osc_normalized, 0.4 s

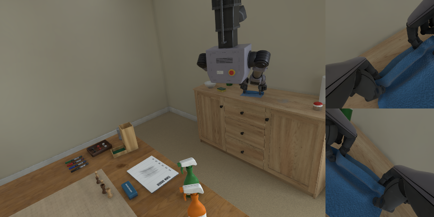R 687 -81 867, -1 3 -100, 100 8 0, 19, tips 15 30 124, 22 64 125, 5 64 126, -11 40 66, -27 38 59. L 696 77 864, 0 -3 -100, -100 8 0, 0, tips 15 -36 124, 20 -48 125, 5 -46 124, -12 -43 56, -28 -40 51. Base. Camera -1539 -556 1737, 71 59 -39, 58 -80 -16

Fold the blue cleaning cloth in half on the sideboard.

[-0.001, 0.002, -0.029, 0.000, 0.000, 0.000, 0.60, 0.000, 0.000, 0.000, 0.000, 0.000, 0.000, 0.000, 0.000, 0.000, 0.000, 0.000, 0.000, 0.000, 0.000, 0.000, 0.000, 0.000, 0.000, 0.000, 0.000, 0.000, 1.00, 0.000, 0.000, 0.000, 0.000, 0.000, 0.000, 0.000, 0.000, 0.000, 0.000, 0.000, 0.000, 0.000, 0.000, 0.000, 0.000, 0.000, 0.000]
